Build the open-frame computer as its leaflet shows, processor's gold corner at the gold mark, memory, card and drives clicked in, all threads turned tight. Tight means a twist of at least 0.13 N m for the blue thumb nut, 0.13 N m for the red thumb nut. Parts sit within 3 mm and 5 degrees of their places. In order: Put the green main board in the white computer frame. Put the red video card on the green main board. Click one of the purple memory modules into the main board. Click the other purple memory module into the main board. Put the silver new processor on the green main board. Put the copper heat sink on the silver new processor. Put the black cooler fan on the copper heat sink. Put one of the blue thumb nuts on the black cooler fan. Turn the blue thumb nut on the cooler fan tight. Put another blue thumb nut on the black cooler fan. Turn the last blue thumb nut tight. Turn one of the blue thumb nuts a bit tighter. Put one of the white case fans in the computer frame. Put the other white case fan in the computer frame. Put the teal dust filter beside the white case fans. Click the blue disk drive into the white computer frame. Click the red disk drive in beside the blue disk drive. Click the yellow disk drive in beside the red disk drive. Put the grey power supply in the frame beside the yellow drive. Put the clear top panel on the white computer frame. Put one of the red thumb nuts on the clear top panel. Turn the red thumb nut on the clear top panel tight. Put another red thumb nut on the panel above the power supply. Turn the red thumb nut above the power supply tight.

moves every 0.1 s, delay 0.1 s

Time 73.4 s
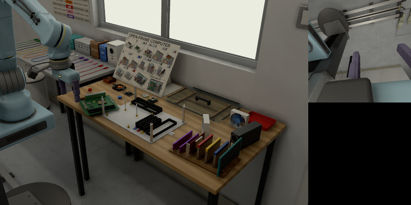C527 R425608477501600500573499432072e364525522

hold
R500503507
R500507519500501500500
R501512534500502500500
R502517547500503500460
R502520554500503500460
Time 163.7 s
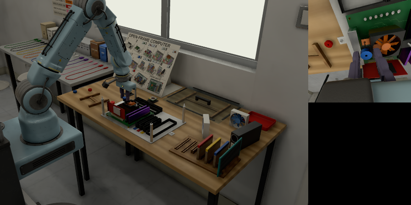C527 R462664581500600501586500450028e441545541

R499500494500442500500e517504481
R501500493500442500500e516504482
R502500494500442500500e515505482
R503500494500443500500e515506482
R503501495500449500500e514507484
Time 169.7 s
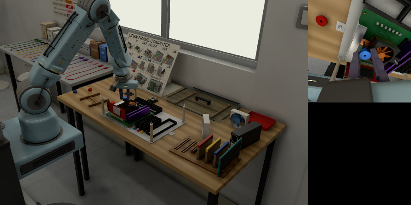C527 R463665581500600501593500464022e442545541

R504500505500558500500
R504500503500558500500e489500513
R505500503500559500500
R505500501500559500500
R505500500500558500500
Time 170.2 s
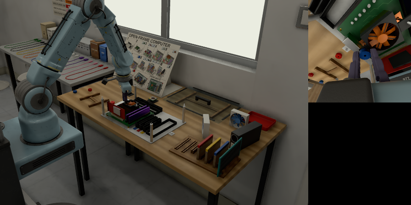C527 R465665582500600500509500400022e435545549

R505500499500558500500
R505500497500557500500
R504500497500551500500
R503500497500543500500
R501500497500531500500
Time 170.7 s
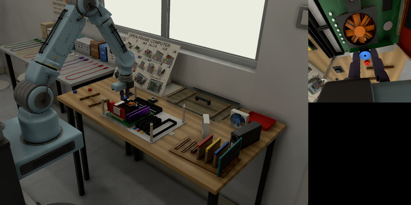C527 R467665581501600500420501440022e429546556

R501500499500517500510
R500500502500487500506
R499500505500458500500e512498488
R497500504500445500500
R496500503500442500500
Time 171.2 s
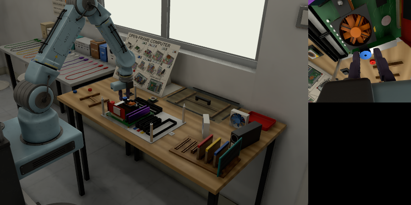C527 R467665582500600500432501427028e432545553

R494500503500442500500
R493500502500441500500
R493500500500442500500
R494500498500443500500
R495500496500442500500
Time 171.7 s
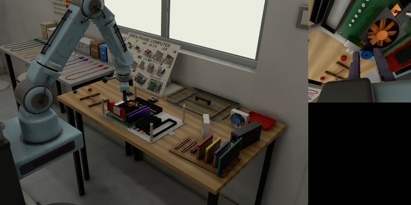C527 R464665583500600501535500406028e438545546

R495500496500441500500
R496500495500442500500e515502482
R497500494500443500500
R499500493500443500500
R500500494500442500500
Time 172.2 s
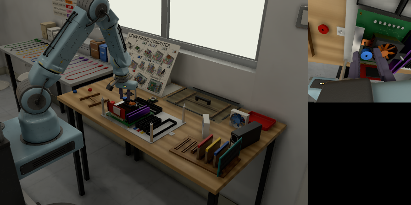C527 R462665580500600500599500488028e445546537

R501500494500442500500
R502501494500445500500
R503501495500450500500
R504500496500456500500
R503500499500467500500
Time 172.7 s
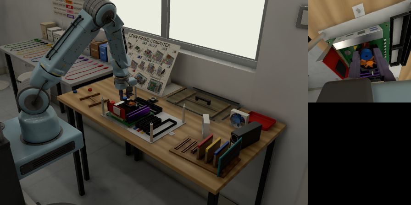C527 R463665577500600501562499578028e452549528

R503500501500481500490
R501500502500507500500
R498500502500535500500e494496507
R497500504500551500500
R497500504501556500500
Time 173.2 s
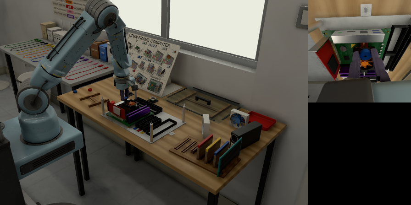C527 R463665578500600500570500572022e451548530

R498500505500556500494
R499500505500557500500
R500500505500558500500
R501500505500559500500
R502500504500558500500
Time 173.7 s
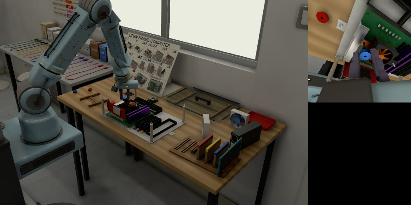C527 R463665581500600501596500473022e443546540

R503500504500559500500
R503500503500559500500
R504500502500558501500
R504500501500558501500
R504500500500559501500
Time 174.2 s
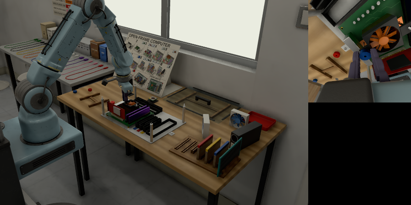C527 R465665582501600501519501402022e435545548

R504500499500558500500e490501511
R504500498500559500500e490501511
R503500497500555501500e489501512
R502500497500547500500
R501500498500536500500
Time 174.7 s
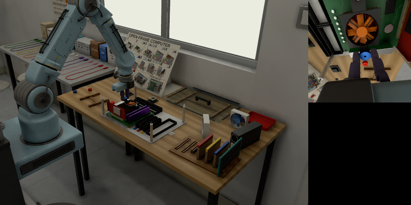C527 R467665581501600500424501436022e429546555

R500500499501524500500
R499500500501513500500
R499500501500505500500
R499500501
hold
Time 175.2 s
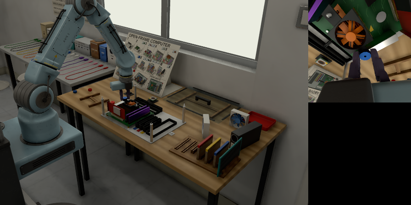C527 R468665580501600500407501464022e428546557

hold
R499500504500475500510
R498500506500450500506
R496500506500441501500
R495499504500441500500
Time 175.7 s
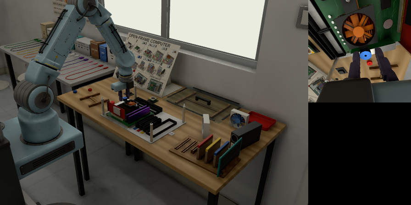C527 R467665582501600500442501419028e431546553

R494500503500441500500
R493500501500442500500e515499484
R494500500500442500500
R494500498500441500500
R494501497499442500500
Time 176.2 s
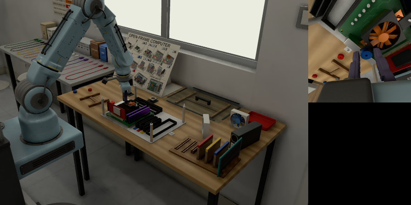C527 R463665583501600501547500412028e438545545

R495500495500443500500
R496500494500442500500
R498500494500442500500
R499500494500441500500
R500500493500442500500
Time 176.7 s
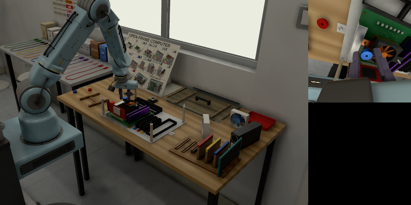C527 R462665580500600501600500502028e445546537

R501500494500443500500
R503500495500445500500e517507481
R504500495500450500500e516508482
R504501496500457500500
R503501499500469500500
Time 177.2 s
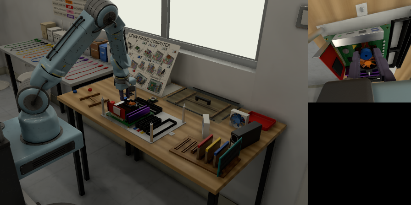C527 R463665577500600501555499584028e453549528

R502500501500483500490
R500500502500510500500
R498500503500538500500
R497500504500552500500
R497500504500556500500
